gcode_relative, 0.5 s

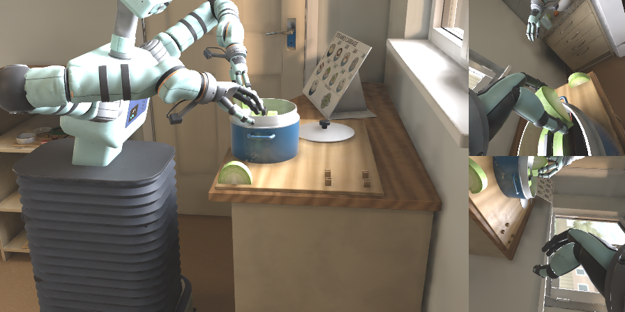R 519 -338 265, 76 0 -64, 22 94 27, 31, tips 13 18 105, 18 61 105, 3 62 106. L 436 30 206, 8 -15 -99, -43 89 -17, 77, tips 12 6 104, 17 -84 106, 3 -84 106. Base. Camera 648 -1375 589, -15 92 -37, 99 15 -3

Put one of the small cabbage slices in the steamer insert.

T1 G91 G1 X0.1 Y0.3 Z0.1
T2 G91 G1 X-1.1 Y46.3 Z-8.9 A0.0 B0.2 C-18.7 S62.4
